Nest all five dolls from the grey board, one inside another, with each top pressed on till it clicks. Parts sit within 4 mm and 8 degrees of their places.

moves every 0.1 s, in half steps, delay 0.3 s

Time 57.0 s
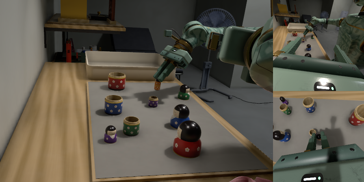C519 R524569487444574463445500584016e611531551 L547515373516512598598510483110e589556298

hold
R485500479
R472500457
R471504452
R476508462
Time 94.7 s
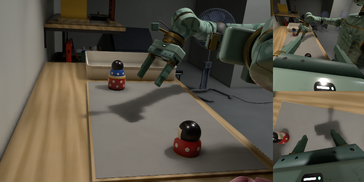C519 R514562453454581464438499578078e582526532 L547515373516512598598510483110e589556298

R553514397500470500500
R552512398500470500500
R552510398500470500500
R549508404500472500503
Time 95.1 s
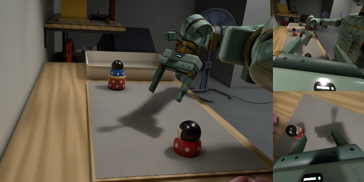C519 R523564433462581456424500565082e575529523 L547515373516512598598510483110e589556298

R541504422500478500500
R529500445500484500500
R515500472
hold
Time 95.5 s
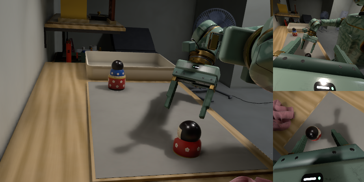C519 R534567412472581449412500547082e568531509 L547515373516512598598510483110e589556298

R502498501498498499500
hold
R502500501500500500500
R500500500
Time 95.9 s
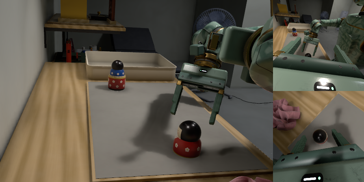C519 R538567404476581447409500541085e566531504 L547515373516512598598510483110e589556298

hold
hold
hold
R499520497500500500497
R497540493
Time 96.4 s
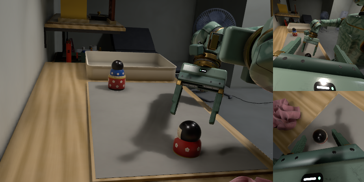C519 R538567404477581447408500540085e566531504 L547515373516512598598510483110e589556298

R496548491
R499544495
R500532500
R499518502
